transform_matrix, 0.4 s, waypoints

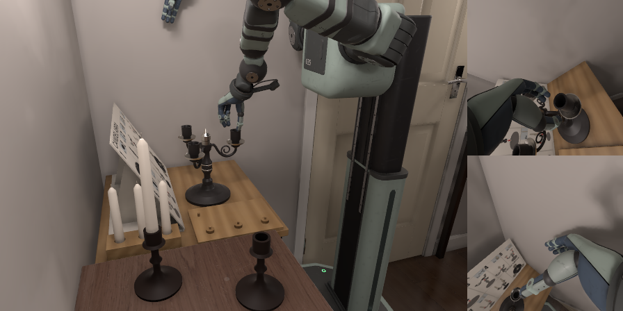R 516 -207 539, 32 34 -89, 20 -94 -28, 81, tips 13 -10 103, 18 89 104, 3 90 105, -11 90 102. L 354 -37 229, 0 -3 -100, -50 87 -3, 40, tips 13 -13 104, 20 -66 105, 5 -66 105, -8 -34 55. Base. Camera 515 883 515, -16 -91 -38, -98 18 -1
right matrix: 0.927 0.198 0.317 0.516 0.086 -0.938 0.336 -0.207 0.364 -0.284 -0.887 0.539; gripper: 0.081; thumb: 0.013 -0.010 0.103; index: 0.018 0.089 0.104; middle: 0.003 0.090 0.105; ring: -0.011 0.090 0.102
left matrix: -0.867 -0.499 -0.002 0.354 -0.499 0.866 -0.031 -0.037 0.017 -0.026 -1.000 0.229; gripper: 0.040; thumb: 0.013 -0.013 0.104; index: 0.020 -0.066 0.105; middle: 0.005 -0.066 0.105; ring: -0.008 -0.034 0.055
base: 0.000 0.000 0.000

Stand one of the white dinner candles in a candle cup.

right matrix: 0.928 0.198 0.316 0.517 0.087 -0.939 0.334 -0.205 0.363 -0.283 -0.888 0.539
left matrix: -0.596 -0.803 0.000 0.407 -0.785 0.582 -0.212 0.035 0.171 -0.126 -0.977 0.240; gripper: 0.038; thumb: 0.013 -0.014 0.104; index: 0.020 -0.065 0.105; middle: 0.005 -0.065 0.106; ring: -0.008 -0.034 0.056
